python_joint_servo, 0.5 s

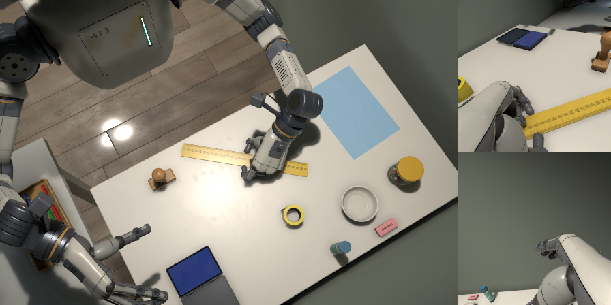R joints 26 42 -1 119 -114 59 -122, 497 -138 1073, 27 84 -47, 96 -20 20, 96, tips 15 -12 123, 21 106 124, 4 106 125, -13 107 122, -28 104 102. L joints 6 32 -5 106 72 -81 -13, 364 129 797, -31 -38 -87, -78 63 1, 18, tips 17 -23 107, 17 -67 108, 6 -44 74, -10 -40 66, -21 -39 59. Torso joints 529. Camera 572 -38 1805, -23 14 -96, 49 87 1
right.servo_j([0.453, 0.731, -0.020, 2.081, -1.998, 1.037, -2.137])
right.gripper.move(0.096)
right.move_thumb(0.015, -0.012, 0.123)
right.move_index(0.021, 0.106, 0.124)
right.move_middle(0.004, 0.106, 0.125)
right.move_ring(-0.013, 0.107, 0.122)
right.move_little(-0.028, 0.104, 0.102)
left.servo_j([0.097, 0.551, -0.086, 1.858, 1.251, -1.422, -0.224])
left.gripper.move(0.018)
left.move_thumb(0.017, -0.023, 0.107)
left.move_index(0.017, -0.067, 0.108)
left.move_middle(0.006, -0.044, 0.074)
left.move_ring(-0.010, -0.040, 0.066)
left.move_little(-0.021, -0.039, 0.059)
torso.move(0.529)

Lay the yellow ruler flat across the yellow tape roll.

left.servo_j([0.111, 0.564, -0.078, 1.890, 1.263, -1.446, -0.186])
left.gripper.move(0.002)
left.move_thumb(0.017, -0.029, 0.105)
left.move_index(0.018, -0.061, 0.105)
left.move_middle(0.006, -0.044, 0.069)
left.move_ring(-0.010, -0.040, 0.060)
left.move_little(-0.021, -0.039, 0.054)
